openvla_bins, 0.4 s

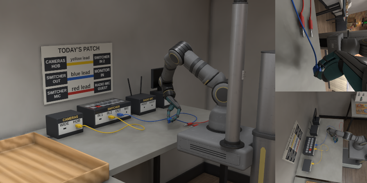R 166 140 1655, -40 88 -25, 81 21 -55, 7, tips 12 29 104, 20 49 106, 6 48 106. Base. Camera 522, 0 -98 -20

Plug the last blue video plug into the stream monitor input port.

141 101 185 194 177 166 0 129 131 127 128 127 127 128 127 127 128 128 128
